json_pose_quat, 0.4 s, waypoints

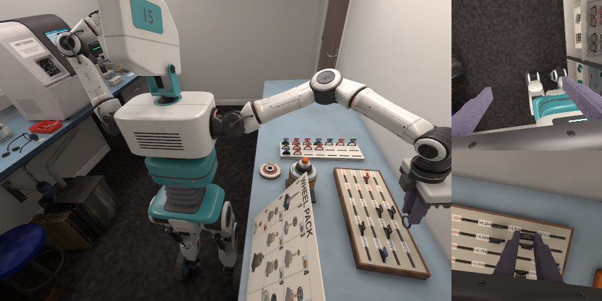R -131 -772 130, 0 -18 -98, -100 -4 0, 25. L 334 163 433, 0 0 -100, 0 -100 0, 128. Base. Camera -566 -377 700, 75 22 -62, 20 -97 -11
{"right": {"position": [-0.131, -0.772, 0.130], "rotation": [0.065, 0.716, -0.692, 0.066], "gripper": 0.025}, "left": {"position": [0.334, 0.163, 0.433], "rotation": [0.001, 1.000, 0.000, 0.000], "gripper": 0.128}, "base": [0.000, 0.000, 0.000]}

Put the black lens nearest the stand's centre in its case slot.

{"right": {"position": [-0.139, -0.774, 0.096], "rotation": [0.071, 0.701, -0.707, 0.068], "gripper": 0.000}, "left": {"position": [0.335, 0.163, 0.433], "rotation": [0.000, 1.000, 0.000, 0.000]}}
